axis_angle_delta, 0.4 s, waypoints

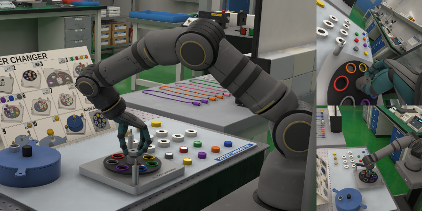R 477 31 76, 0 -1 -100, -61 -80 0, 21, tips 10 23 104, 21 55 105, 5 57 105. Base. Camera -357 995 537, 60 -76 -26, -78 -63 4

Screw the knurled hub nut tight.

position: 0.0 0.0 0.1; rotation: 0.00 0.01 1.00 38.7; gripper: 2.8; thumb: -0.1 -0.4 0.0; index: 0.0 0.4 0.0; middle: 0.0 0.4 0.0
base: 0.0 0.1 0.0
